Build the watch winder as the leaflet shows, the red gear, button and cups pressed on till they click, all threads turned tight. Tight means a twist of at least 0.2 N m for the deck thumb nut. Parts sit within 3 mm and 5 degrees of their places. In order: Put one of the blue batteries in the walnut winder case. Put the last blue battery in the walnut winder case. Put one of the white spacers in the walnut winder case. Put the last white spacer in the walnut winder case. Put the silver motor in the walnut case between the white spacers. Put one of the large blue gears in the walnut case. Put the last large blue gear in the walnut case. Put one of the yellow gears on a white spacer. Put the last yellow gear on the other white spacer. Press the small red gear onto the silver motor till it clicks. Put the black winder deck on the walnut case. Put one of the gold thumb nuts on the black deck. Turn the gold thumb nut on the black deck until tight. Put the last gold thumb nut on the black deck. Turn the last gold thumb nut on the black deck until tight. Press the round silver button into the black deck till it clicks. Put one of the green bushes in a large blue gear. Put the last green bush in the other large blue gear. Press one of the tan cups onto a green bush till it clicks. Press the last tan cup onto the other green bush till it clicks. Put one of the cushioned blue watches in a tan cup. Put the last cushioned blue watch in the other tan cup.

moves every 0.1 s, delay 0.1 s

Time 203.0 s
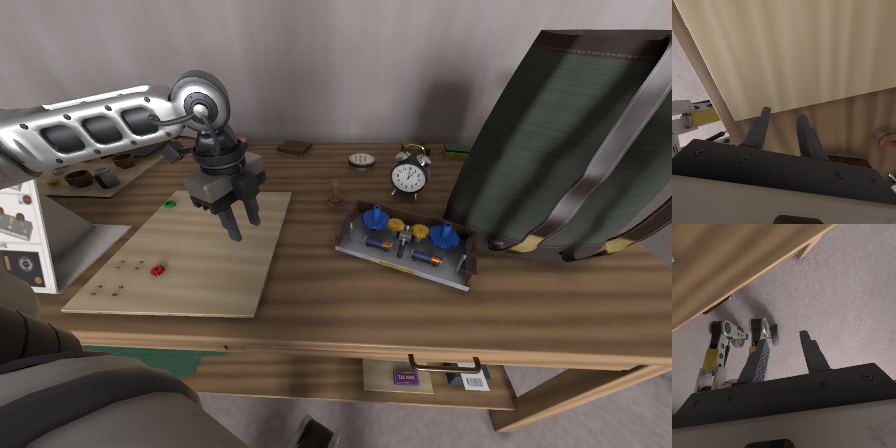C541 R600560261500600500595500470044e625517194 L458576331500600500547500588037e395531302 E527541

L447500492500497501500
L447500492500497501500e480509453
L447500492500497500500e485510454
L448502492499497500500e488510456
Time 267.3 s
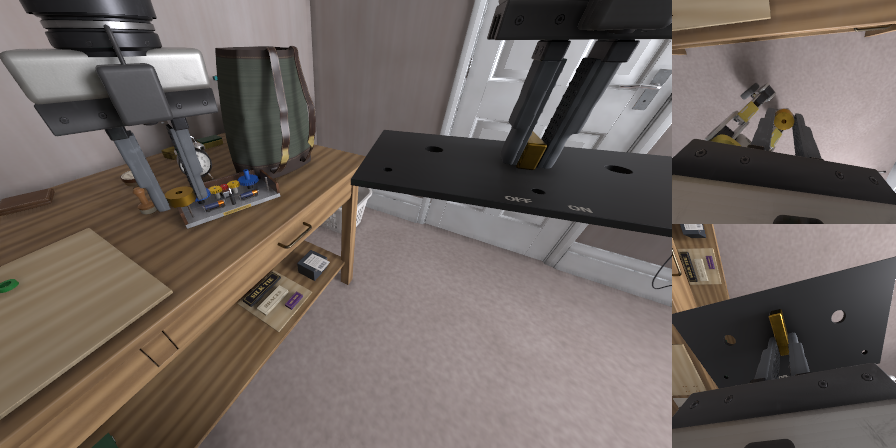C538 R543522299501600500594499466014e605489264 L461535305500600500576501564026e400503281 E500538

B513501580
B512501577
B512501574
B511501570
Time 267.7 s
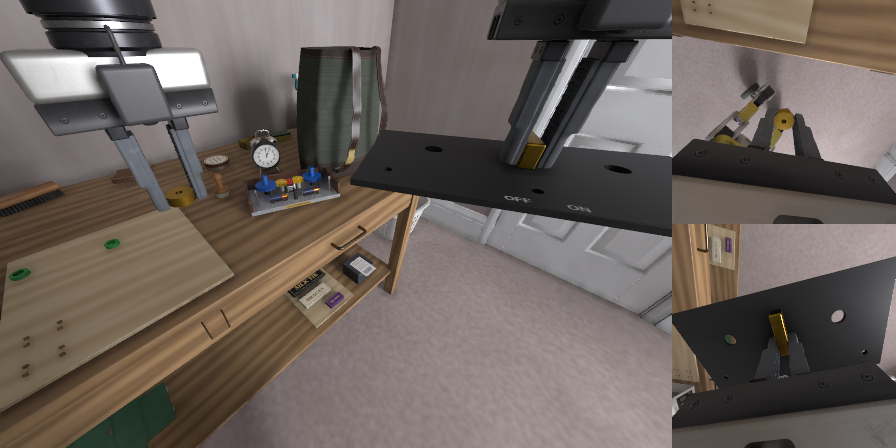C538 R543522300501600500594499466014e605489265 L461535305500600500576501564026e400503280 E500538

B510500565
B509500559
B508500552
B507501544
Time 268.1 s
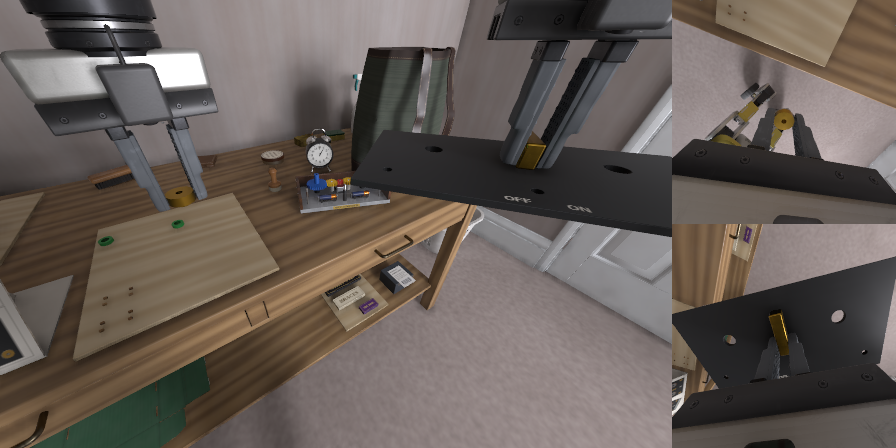C538 R543522300501600500594499466014e605489266 L461535305500600500576500564026e399503280 E500538

B506501537
L501499500 B505500529
R501499499 B503500520
B502500511
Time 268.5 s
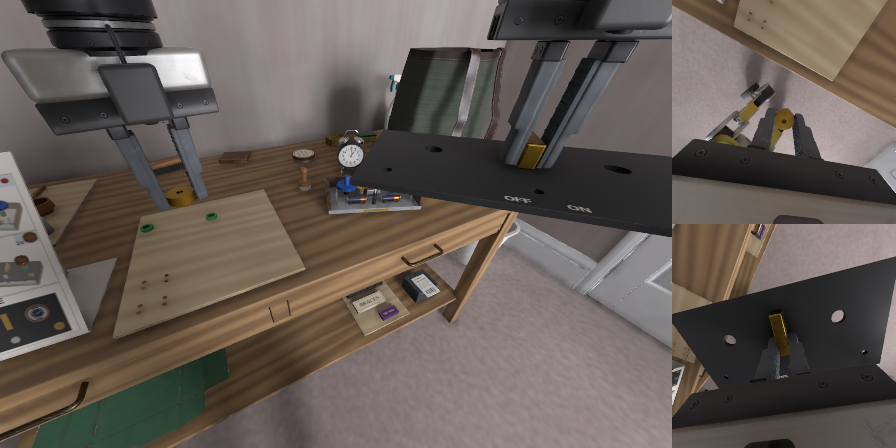C538 R543522299501600500594499466014e604489267 L461535305500600500577501564026e399503279 E500538

R501498499
L500500500
L501500500
hold
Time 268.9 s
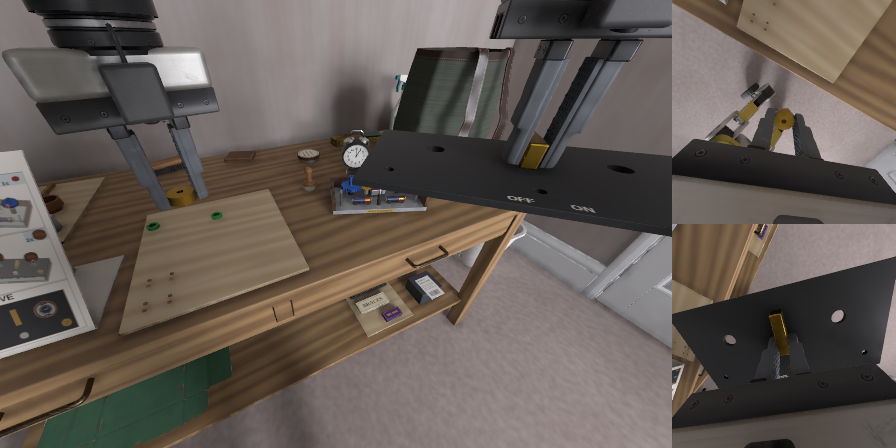C538 R543522299501600500594499466014e604489268 L461535305499600500576501564026e398503278 E500538

hold
hold
B507500503
B520500511
B535501519
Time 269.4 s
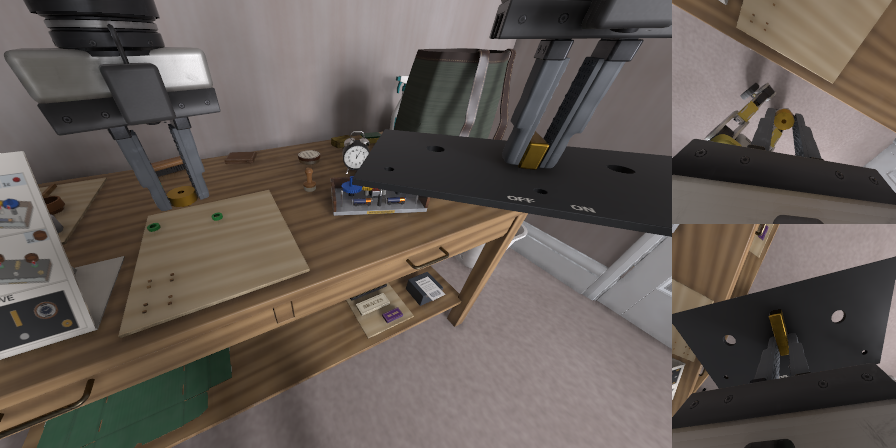C538 R543522299501600500594500466014e604489267 L461535305499600500576500564026e399503279 E500538

B548501526
B555501529
B556501529
B550501527
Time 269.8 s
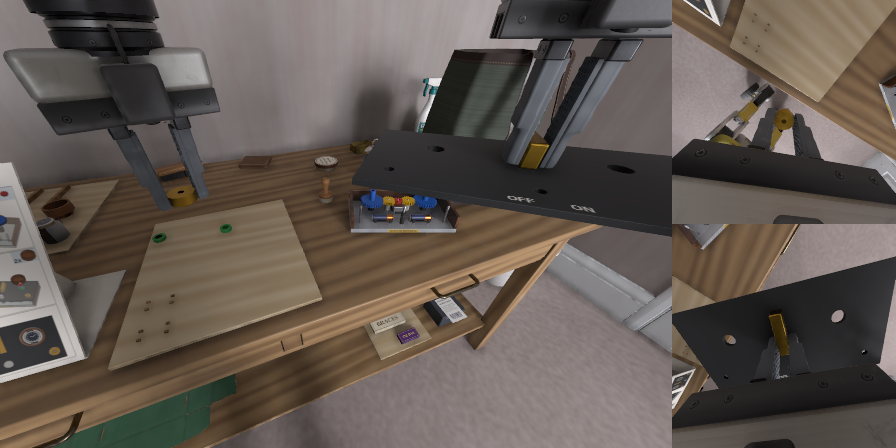C538 R543522299501600500594499466014e605489264 L461535305500600500576501564026e399503276 E500538

B540501522
B525501514
B510501505
hold
